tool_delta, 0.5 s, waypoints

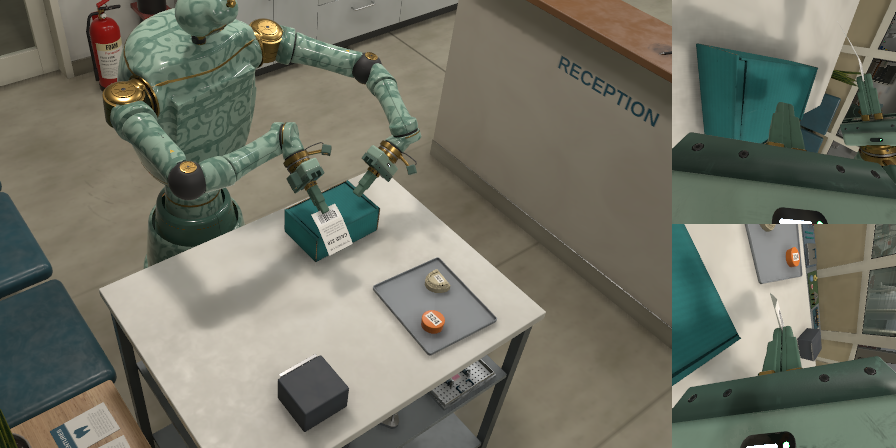R 37 1279 1384, 51 56 -66, 35 -83 -44, 0. L 136 1339 1525, -58 59 -56, -48 -80 -35, 0. Base. Camera 1466, 4 69 72, 100 -5 0

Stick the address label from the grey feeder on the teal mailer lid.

R577456438500500500500 L495498499495493497500 B500500500
